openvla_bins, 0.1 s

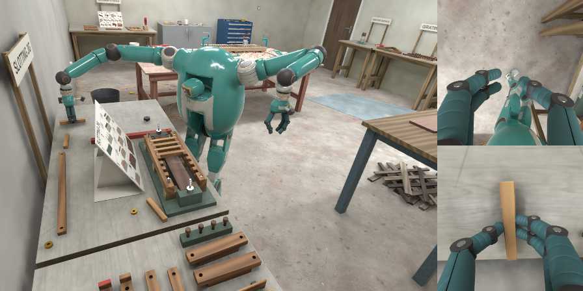R -822 -147 1486, -6 87 49, 46 46 -76, 13, tips 0 -16 145, 12 14 146, -12 15 146. L 248 -68 1158, -8 86 51, -91 15 -38, 25, tips 0 22 146, 12 -21 147, -12 -21 146. Base. Camera 721, 8 -86 -51

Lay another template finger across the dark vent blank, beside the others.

142 123 123 128 128 128 1 128 128 128 128 128 128 128 128 128 128 128 128 128 128 128 51 128 128 128 128 128 128 128 128 128 128 128 128
